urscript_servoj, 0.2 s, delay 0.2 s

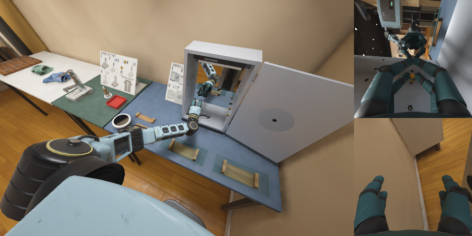R joints -9 5 -34 33 18 -87 -51, -76 -239 616, -89 -22 -40, -1 89 -46, 112, tips 19 -66 131, 19 66 131, -19 66 131, -19 -66 131. L joints 36 22 -60 67 121 53 -66, 691 212 965, 97 24 1, 2 -6 -100, 0, tips 19 7 130, 19 -6 130, -19 -13 132, -19 11 132. Torso joints 782. Base. Camera 120 39 1479, 56 33 -76, 50 -87 0
servoj([-0.1633, 0.0907, -0.5961, 0.5736, 0.3207, -1.5165, -0.8939]) # right
rq_move(0) # right
set_thumb([0.019, -0.066, 0.131]) # right
set_index([0.019, 0.066, 0.131]) # right
set_middle([-0.019, 0.066, 0.131]) # right
set_ring([-0.019, -0.066, 0.131]) # right
servoj([0.6264, 0.3918, -1.0443, 1.1641, 2.1041, 0.9247, -1.1575]) # left
rq_move(255) # left
set_thumb([0.019, 0.007, 0.130]) # left
set_index([0.019, -0.006, 0.130]) # left
set_middle([-0.019, -0.013, 0.132]) # left
set_ring([-0.019, 0.011, 0.132]) # left
set_torso([0.782])
set_base([0.000, 0.000, 0.0000])

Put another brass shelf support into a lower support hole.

servoj([-0.1621, 0.0898, -0.5962, 0.5706, 0.3205, -1.5142, -0.8946]) # right
servoj([0.6749, 0.3642, -1.0418, 1.0634, 2.1127, 0.8841, -1.1877]) # left
set_thumb([0.019, 0.006, 0.130]) # left
set_index([0.019, -0.003, 0.129]) # left
set_middle([-0.019, -0.006, 0.129]) # left
set_ring([-0.019, 0.004, 0.129]) # left
set_base([0.000, 0.000, -0.0002])
